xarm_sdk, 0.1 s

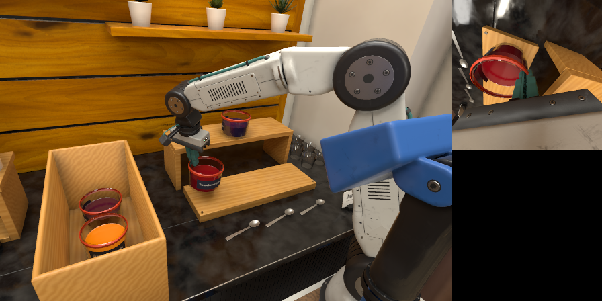R 729 228 153, 13 -18 -98, 84 55 1, 3. Camera 64 482 586, 77 -42 -48, -45 -89 7
arm.set_servo_cartesian([729.2, 228.0, 153.2, 179.6, 12.8, 123.1])
arm.set_gripper_position(20)

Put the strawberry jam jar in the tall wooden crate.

arm.set_servo_cartesian([722.1, 237.9, 206.1, 180.1, 12.8, 119.7])
arm.set_gripper_position(0)
